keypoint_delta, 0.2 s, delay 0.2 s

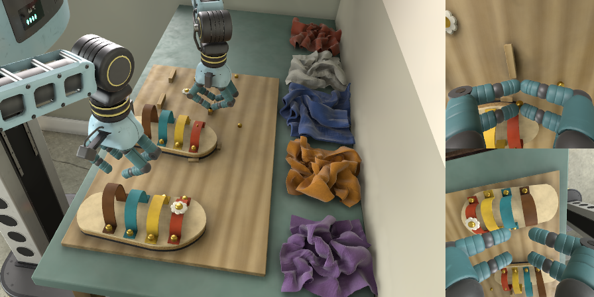R -160 522 485, 0 100 -1, -95 0 31, 20, tips 19 -18 109, 19 18 109, -19 18 109, -19 -18 109. L -2 614 799, 1 100 1, 96 0 -27, 0, tips 18 8 108, 19 -6 108, -19 -8 109, -19 9 109. Base. Camera 663, 3 69 72, 100 -4 0

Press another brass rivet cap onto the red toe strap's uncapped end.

R500500500496500501504500498t500500500i500500500m500499500r500501500 L479501469499499499499499499t500500500i500501499m500502498r500498498 B500500500
